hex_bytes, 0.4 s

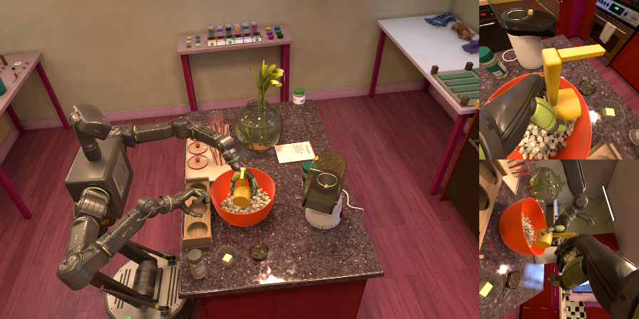R -216 1068 936, 71 70 -6, 32 -25 91, 42, tips 15 19 124, 24 75 125, 6 76 125, -10 40 66, -21 39 59. L -72 1155 1079, -22 81 -54, -97 -20 10, 68, tips 15 -7 125, 21 -89 126, 4 -90 126, -13 -91 122, -27 -87 110. Base. Camera 2267, -5 66 75, 100 7 0

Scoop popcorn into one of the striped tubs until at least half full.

7FF8038048008008008F68008008008008008008008008008008008008008008005F274BAE169C8C07F3718814802800800800800800800800800800800800800800800800800
